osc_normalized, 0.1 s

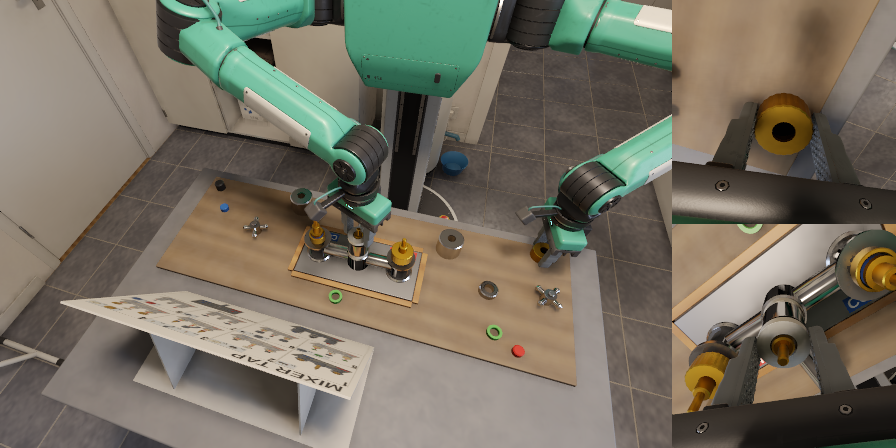R 582 -3 123, 0 0 -100, -42 -91 0, 41. L 456 375 24, -1 0 -100, -98 -19 1, 43. Base. Camera 993 107 730, -56 -21 -80, -30 95 -4

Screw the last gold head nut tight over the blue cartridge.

[0.000, -0.002, -0.012, 0.000, 0.000, 0.000, 0.44, 0.001, 0.002, -0.003, -0.002, 0.004, 0.002, 0.95, 0.000, 0.000, 0.000]
